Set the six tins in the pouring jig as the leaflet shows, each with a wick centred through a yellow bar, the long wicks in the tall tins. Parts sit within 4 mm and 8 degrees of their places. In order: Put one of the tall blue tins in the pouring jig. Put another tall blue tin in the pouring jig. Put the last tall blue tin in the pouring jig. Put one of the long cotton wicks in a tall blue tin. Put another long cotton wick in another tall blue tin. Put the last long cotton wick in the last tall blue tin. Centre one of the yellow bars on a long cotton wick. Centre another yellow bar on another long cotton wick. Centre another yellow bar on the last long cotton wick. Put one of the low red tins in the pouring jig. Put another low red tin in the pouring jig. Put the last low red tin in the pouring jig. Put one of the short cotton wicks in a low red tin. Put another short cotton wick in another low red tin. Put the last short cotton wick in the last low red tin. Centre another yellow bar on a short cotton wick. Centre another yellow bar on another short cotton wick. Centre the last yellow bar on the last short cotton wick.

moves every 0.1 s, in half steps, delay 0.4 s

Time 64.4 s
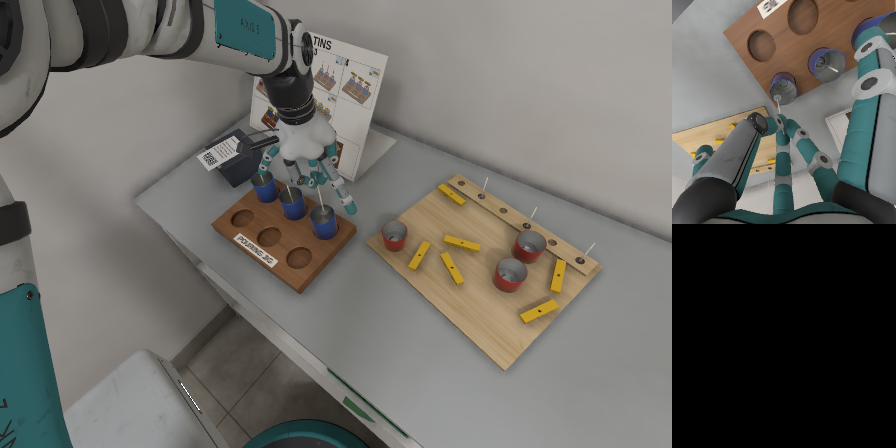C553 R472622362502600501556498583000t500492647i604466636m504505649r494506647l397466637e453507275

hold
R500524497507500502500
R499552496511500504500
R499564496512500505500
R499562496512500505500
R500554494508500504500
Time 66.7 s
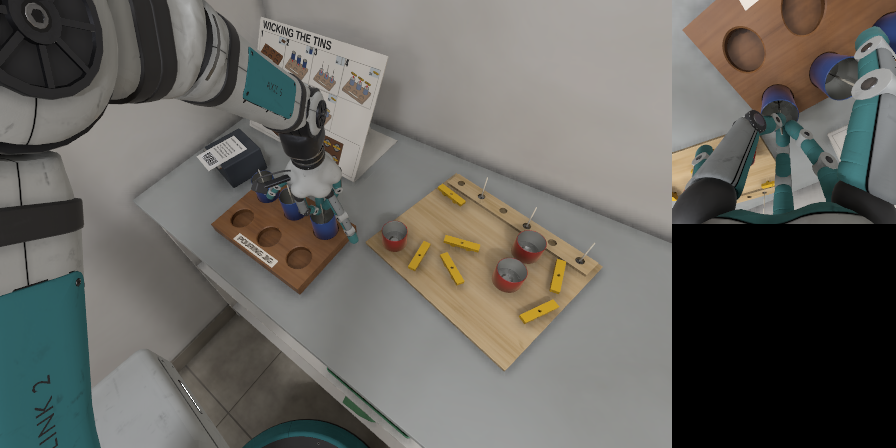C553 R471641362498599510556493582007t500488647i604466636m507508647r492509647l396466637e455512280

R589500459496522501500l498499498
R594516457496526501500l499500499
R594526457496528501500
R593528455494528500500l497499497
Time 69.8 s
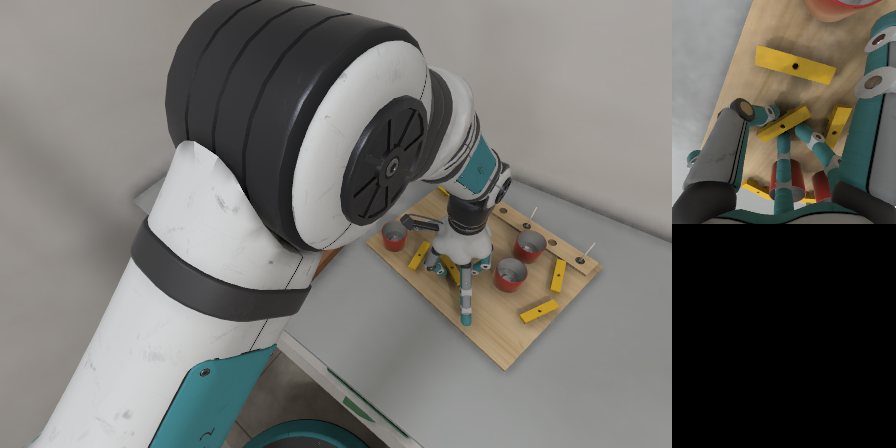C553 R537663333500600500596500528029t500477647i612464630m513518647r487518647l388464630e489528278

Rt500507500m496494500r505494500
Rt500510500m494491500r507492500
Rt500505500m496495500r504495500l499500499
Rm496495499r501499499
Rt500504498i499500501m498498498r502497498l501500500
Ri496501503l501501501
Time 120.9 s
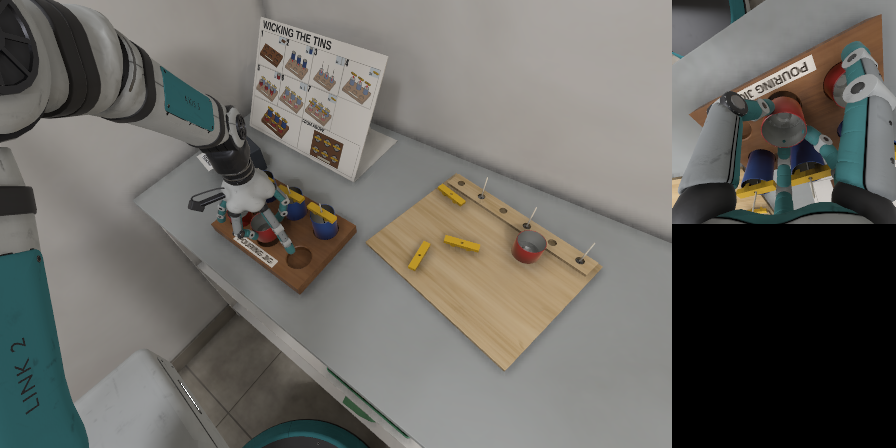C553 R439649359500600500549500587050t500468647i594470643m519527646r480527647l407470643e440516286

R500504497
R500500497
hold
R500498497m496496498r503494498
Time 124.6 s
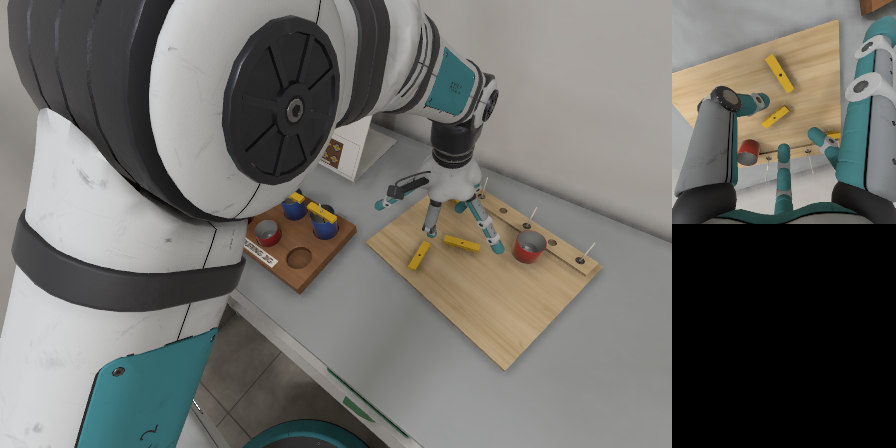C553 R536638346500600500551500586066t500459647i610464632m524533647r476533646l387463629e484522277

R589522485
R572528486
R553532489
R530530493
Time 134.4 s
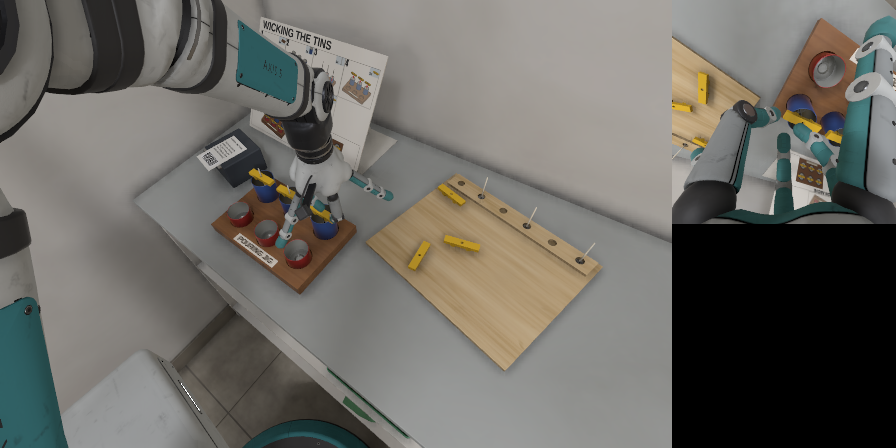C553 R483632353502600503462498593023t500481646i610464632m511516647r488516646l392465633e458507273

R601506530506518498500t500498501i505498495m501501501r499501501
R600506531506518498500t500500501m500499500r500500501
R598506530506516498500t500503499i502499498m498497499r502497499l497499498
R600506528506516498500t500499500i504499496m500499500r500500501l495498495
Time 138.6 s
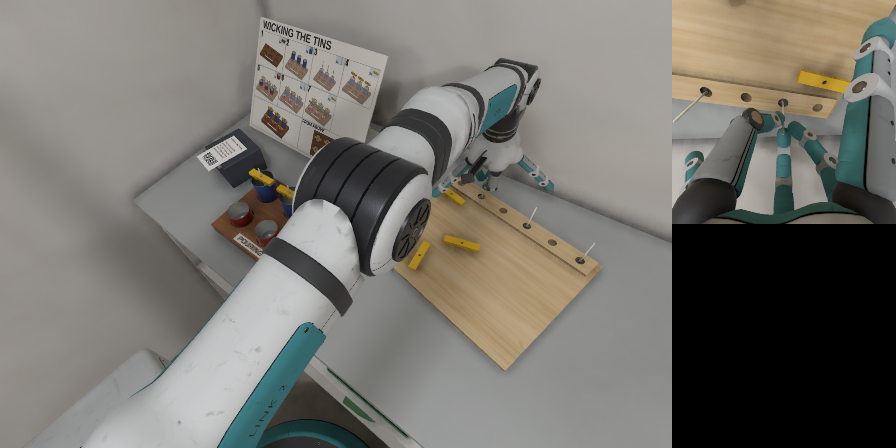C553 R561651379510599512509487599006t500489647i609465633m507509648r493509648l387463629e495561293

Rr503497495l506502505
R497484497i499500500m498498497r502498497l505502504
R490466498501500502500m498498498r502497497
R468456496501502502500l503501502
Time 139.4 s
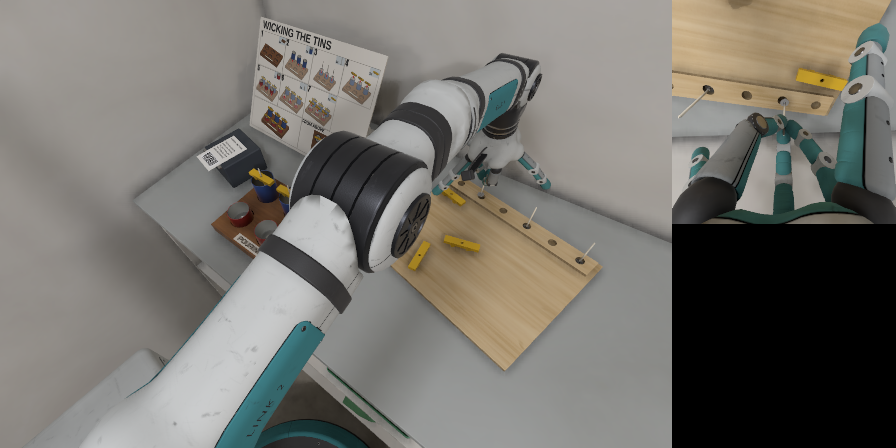C553 R559646379509599512509487599000t500493646i604466637m505506648r495506648l393465634e493555292

R395468494498506504500
R395470494498508501500
R395470494498508501500
R395468494498508504500
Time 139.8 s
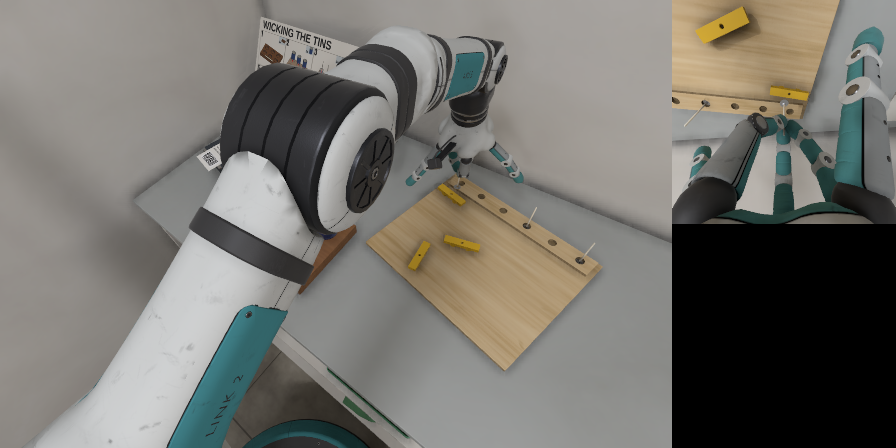C553 R540638378509599511515488598000t500493646i603466637m505506648r495506648l395466636e482536290

R395470494498508504500t500503498i504499497m499497498r501496498l501500501
R397470496497508503500
R397470496497508503500
R395470494500508503500
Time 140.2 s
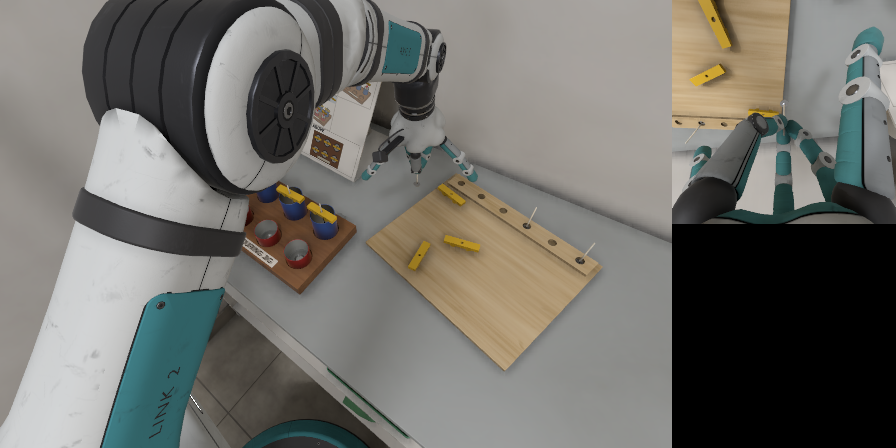C553 R517632377509599510521489597000t500493646i603466637m505506648r495506648l395466636e471524287

R395470494500506503500
R395468494497506503500
R395468494497508503500
R395470497500508503500
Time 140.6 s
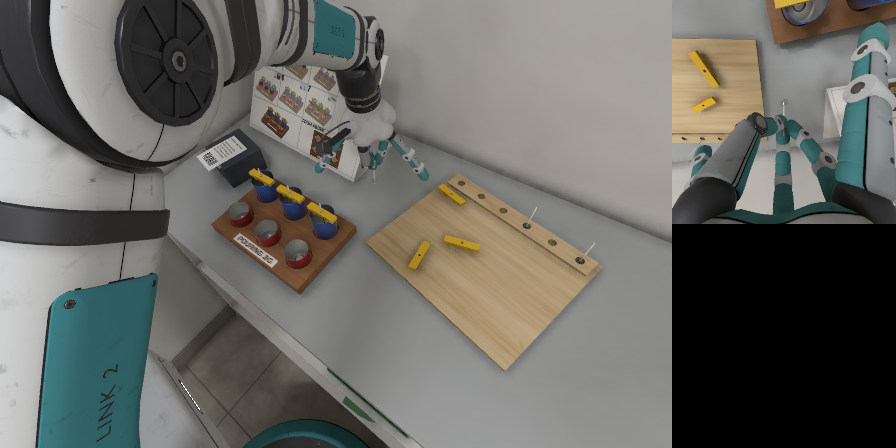C553 R494626377508599508527490596000t500493646i607465635m506506647r494506648l396466636e460517284

R395470494500508503500
R395470494500508503500
R395470494497508503500
R395474494497506503500
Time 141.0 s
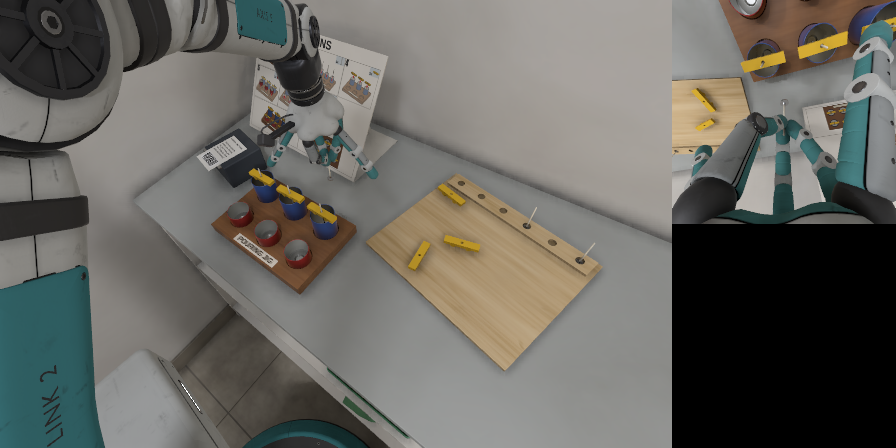C553 R472620376507600507532491594000t500493646i607465634m506506647r494506648l396466637e451511281

R395480497500506503500
R397498496500508503500
R401522495498508501500
R418550496498508501500m498498499r503497498
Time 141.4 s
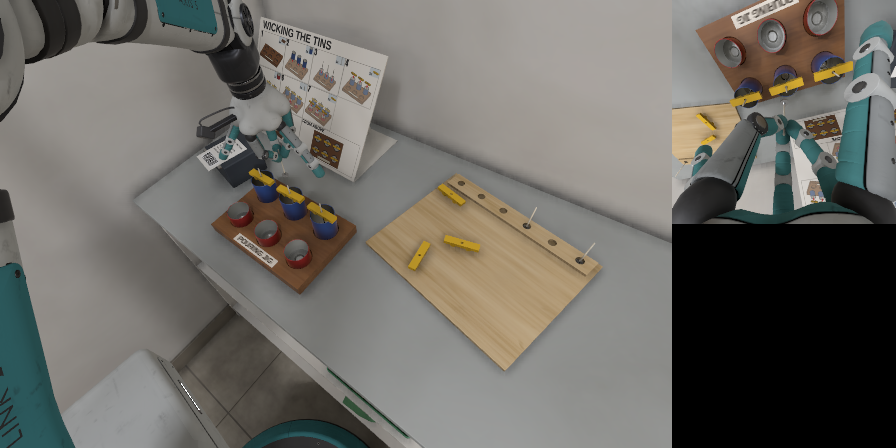C553 R449614375506600505538493592000t500493646i607465634m506506647r494506648l396466637e442509278

R442568497500506503500
R468574496500506503500
R485568497500506503500
R493552498
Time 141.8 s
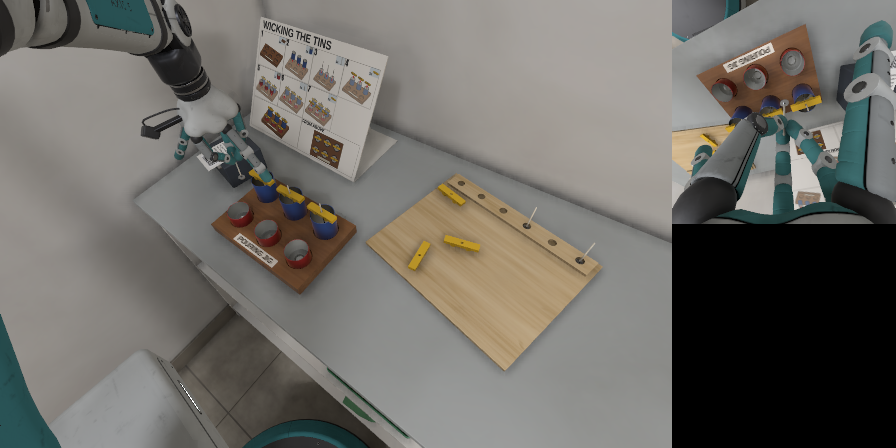C553 R427616374506600504543494590000t500493646i607465634m506506647r494506648l396466637e434511281

R497536497500502500500
R499520496500502500500
R500508497
hold
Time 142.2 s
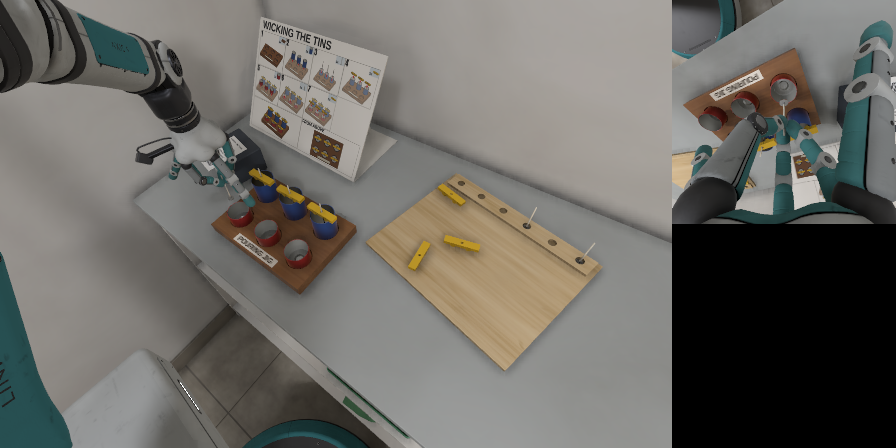C553 R420632374504600503547496588000t500493646i607465634m506506648r495506648l396466637e432517286

hold
hold
hold
R500514497
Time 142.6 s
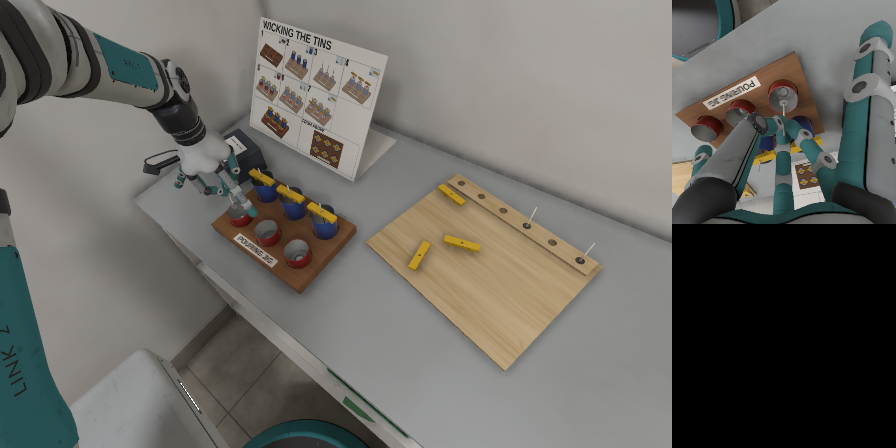C553 R420636374504600503548496588000t500493646i607465634m506506648r495506648l396466637e431518287

R502532496
R503542497
R503540497
R502534496
R500524497
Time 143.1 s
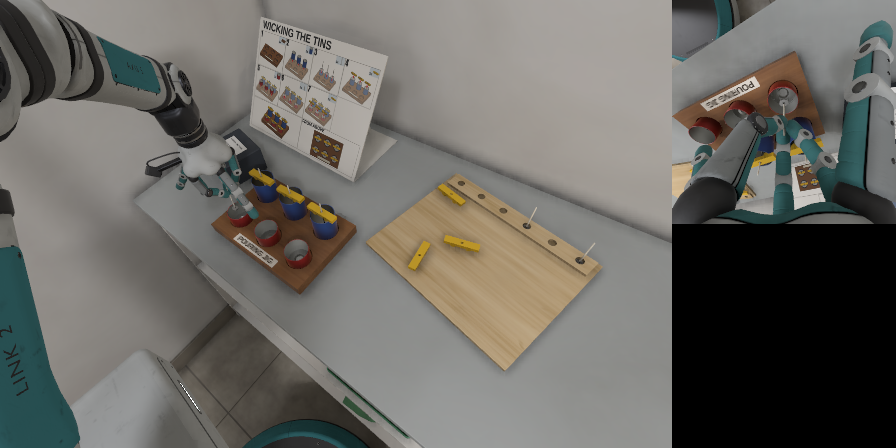C553 R420640374504600502548496588000t500493646i607465634m506506648r495506648l396466637e431520289

R500514497
R500506497
R500500497
hold
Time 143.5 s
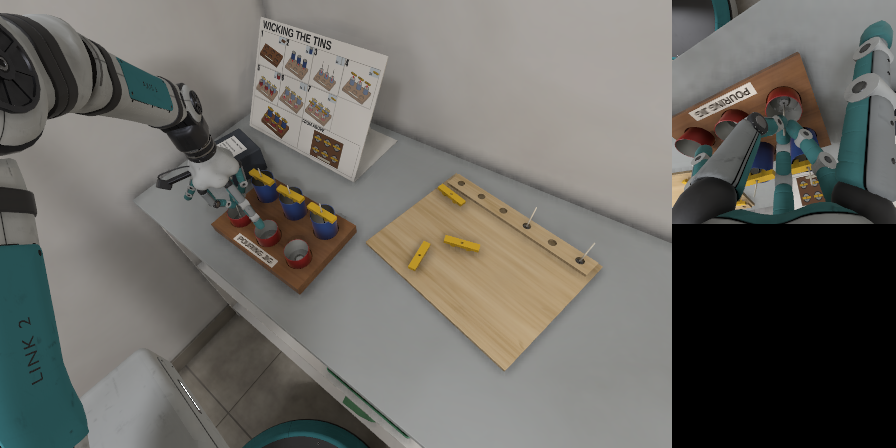C553 R420647374504600503548496588000t500493646i607465634m506506648r495506648l396466637e431523292

hold
R500498497t500502499m499499499r501498499
R500500497t500501500m500499500r500499500
R500498497t500499500m500501500r500501500
Rm501501500r499501500
R500496497t500498499r499501499
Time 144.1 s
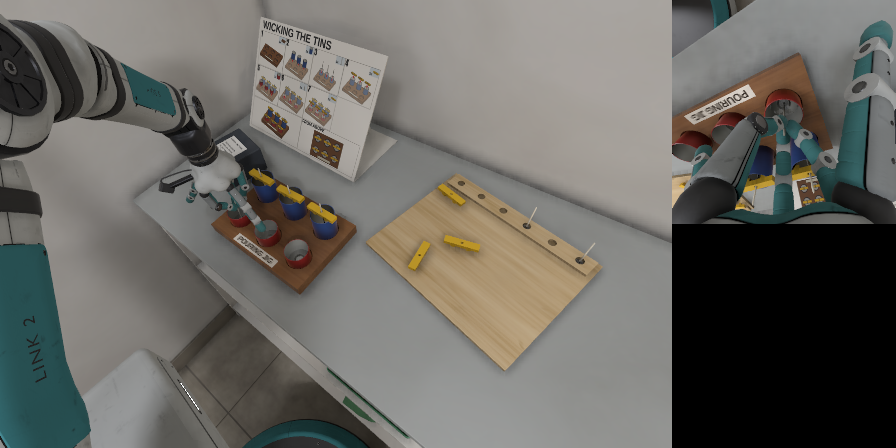C553 R420649374504600503548496588000t500493646i607465634m506506648r495506648l396466637e431524292

R500496497t500498500m501501500
R500494497t500495500m503504499r497504499l499500500
R500490497t500491500i503499497m504507499r496507499l495499496
R500472497t500493500i504499496l494498495
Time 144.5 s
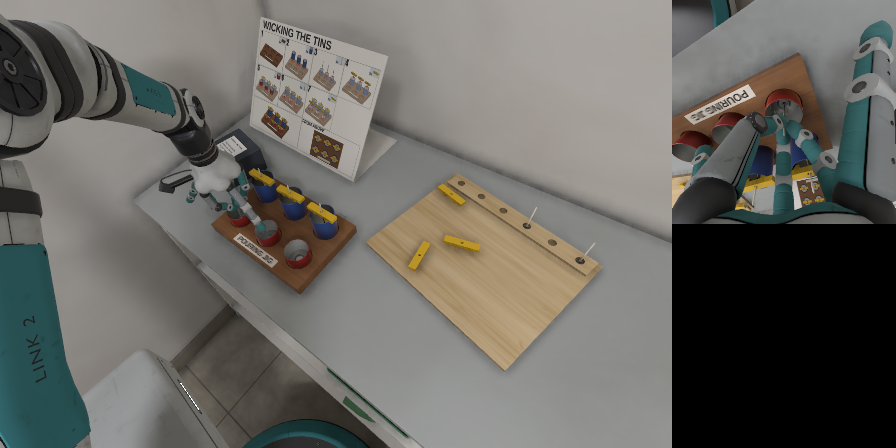C553 R420649374504600503548496588002t500492646i607465634m506507648r494507648l396466637e431524292

R503450497t500496501m502504500r498504500
R519432494t500499501l497499498
R538426492500498500500i505498495
R566438489l496499497
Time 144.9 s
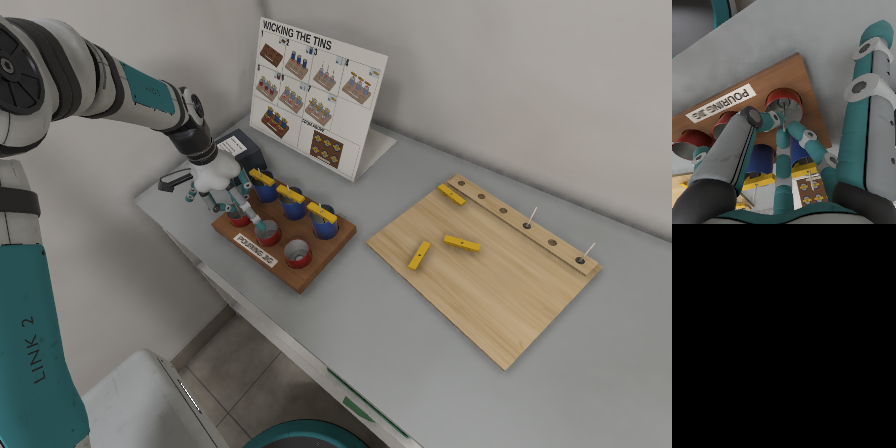C553 R421646374504600503548495588015t500484646i608465634m509512647r491512646l394466635e431522291

R589456488500496500500l495498496
R602478487
R605492485500496500500
R605500485
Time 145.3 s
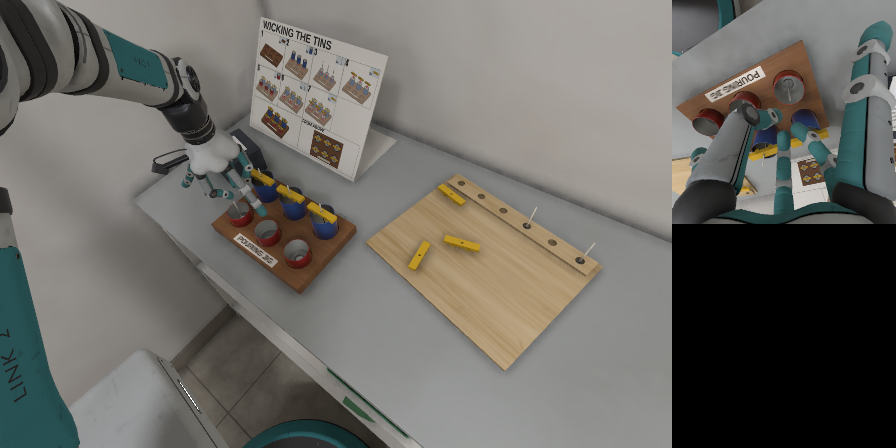C553 R429632373504600503547495588018t500483647i608465634m510514647r490514647l391465633e435515285

R605504485500496497500
R605504485500496497500
R605504485502496499500
R605506485502496499500
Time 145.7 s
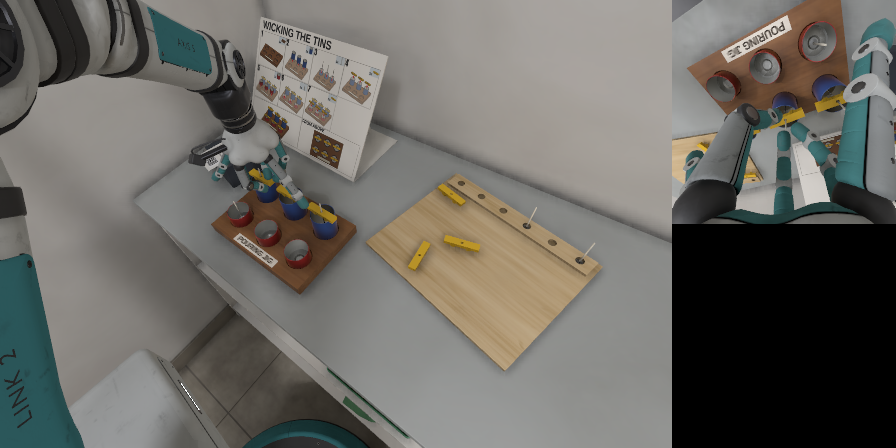C553 R451630371504600503545495589018t500483647i608465633m510514647r490514647l388463629e445512282

R605506485
R605504485499496498500
R605504485
R604504483502496499500
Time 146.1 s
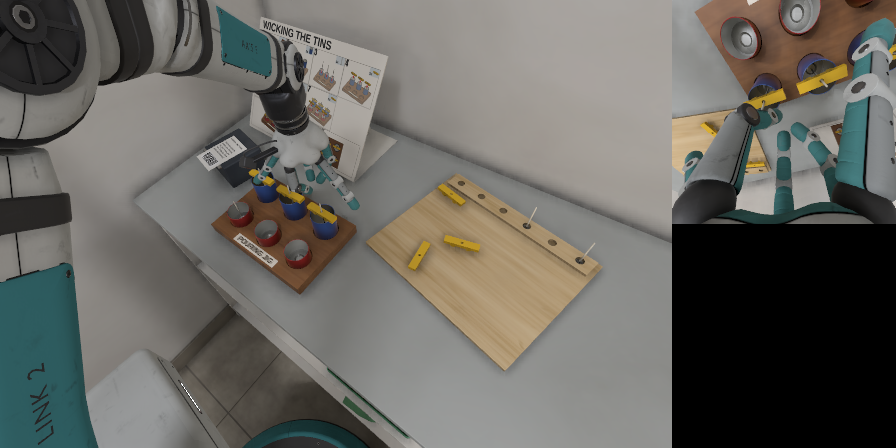C553 R474631368504600504542495591018t500483647i608465633m510514647r490514647l388463629e454513282

R604504483
R605504485502496499500
R605506485
R605506485500496497500
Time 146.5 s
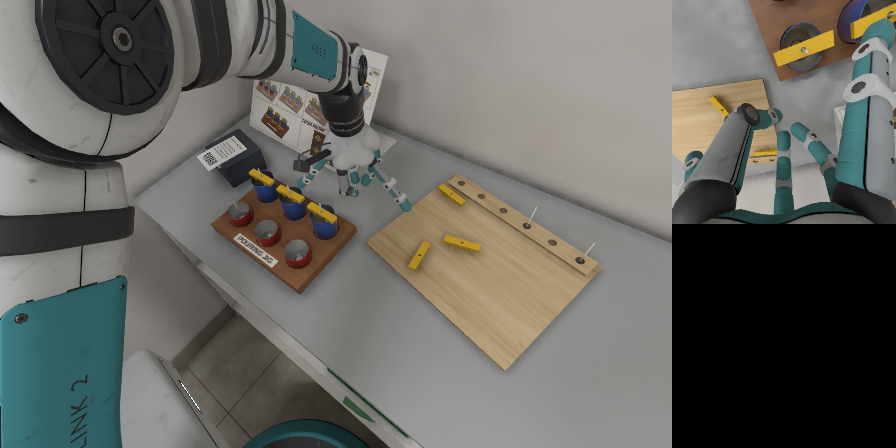C553 R497633365504600504539495592018t500483647i608465633m510514647r490514647l388463629e464516282

R605504485500496497500
R603504486502496499500
R605504485
R605506485502496499500
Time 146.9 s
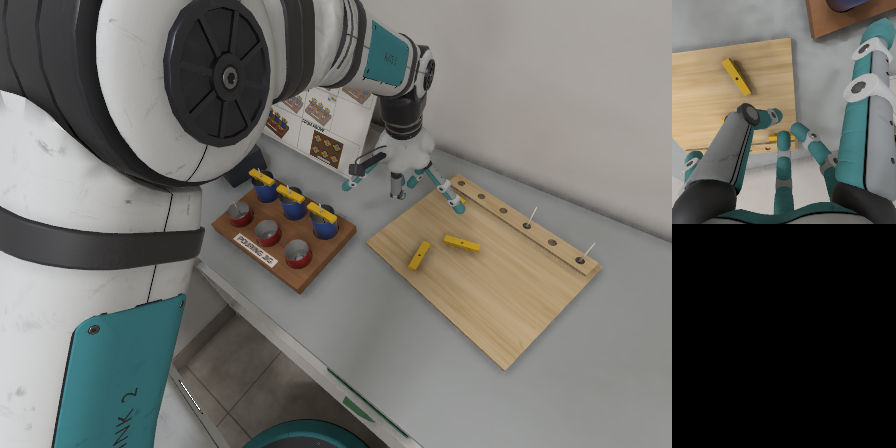C553 R520634363505600504537494593018t500483647i608465633m510514647r490514647l388463629e474521282

R605506485
R605506485500496497500
R602506484
R596508487502496499500
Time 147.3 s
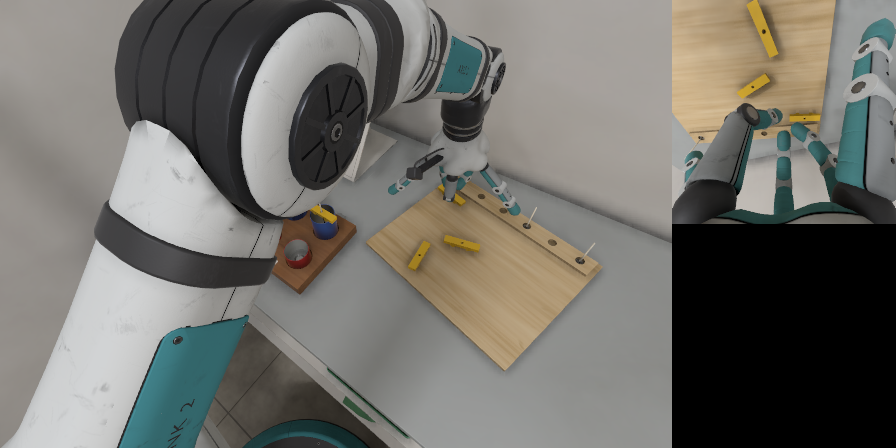C553 R543636360504600505534494594018t500483647i608465633m510514647r490514647l388463629e485529283

R586512487
R572516489502498499500
R558516491
R536516493500498497500
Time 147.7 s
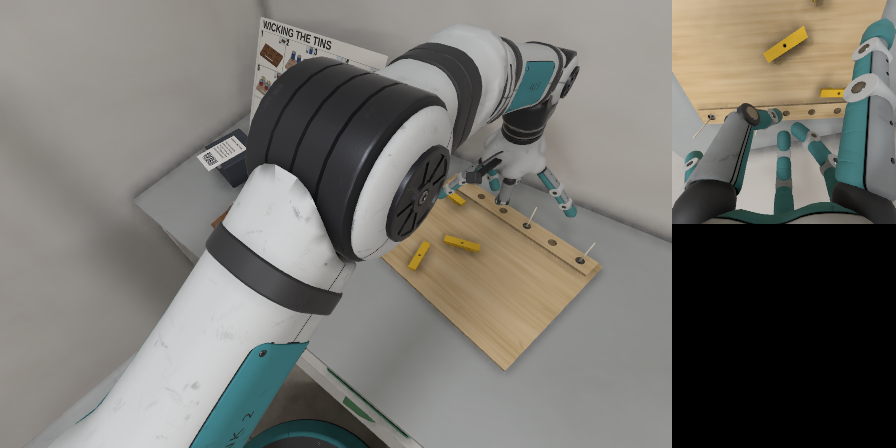C553 R565638358505600505531494595018t500483647i608465633m510514647r490514647l388463629e496542283

R519516494
R507510496
R503502497
hold
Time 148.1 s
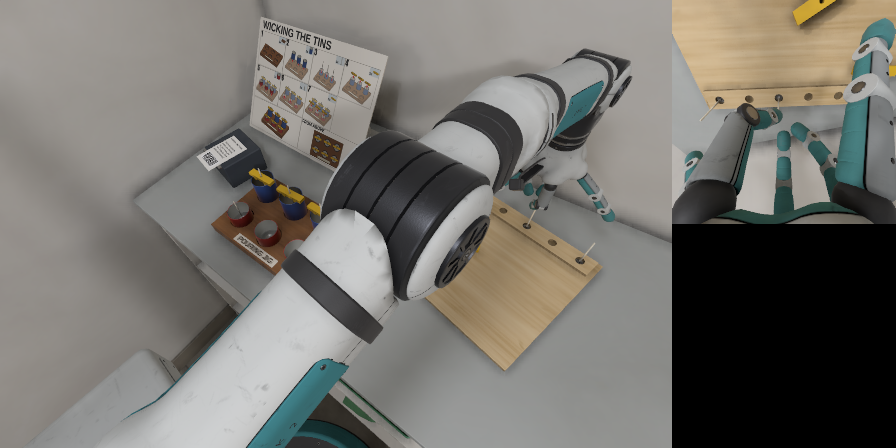C553 R578642356505600505530493595018t500483647i608465633m510514647r490514647l388463629e503555283

R500498497
hold
hold
R497498497
